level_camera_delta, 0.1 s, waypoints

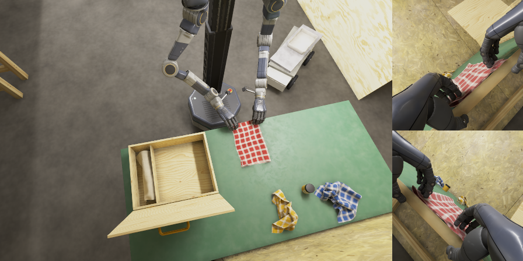R 229 1213 544, 36 79 -49, 47 -61 -64, 42, tips 15 20 124, 21 76 125, 4 77 125, -13 74 122, -28 76 110. L 364 1212 577, -9 79 -60, 10 61 79, 38, tips 15 -22 124, 21 -74 125, 4 -75 126, -13 -73 121, -28 -74 109. Base. Camera 2060, 0 92 39, 100 0 0

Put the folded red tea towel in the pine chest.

R501500502498500499497t500503500i500498500m500499500r500497500l500497500 L500501501498500500494t500495499i500502500m500501500r500504500l500504500 B500500500
